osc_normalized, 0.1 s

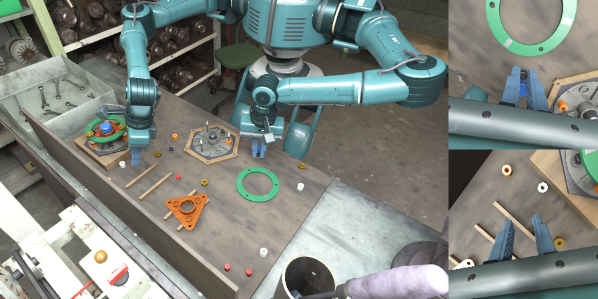R 603 -173 82, 20 -19 -96, -68 -73 1, 28. L 398 105 64, 1 0 -100, 37 -93 0, 10. Base. Camera 933 313 650, -60 -36 -71, -52 86 0

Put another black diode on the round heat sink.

[0.098, -0.072, -0.022, -0.015, -0.026, 0.102, 0.50, 0.025, -0.129, 0.011, -0.001, 0.000, 0.003, 1.00, 0.000, 0.000, 0.000]
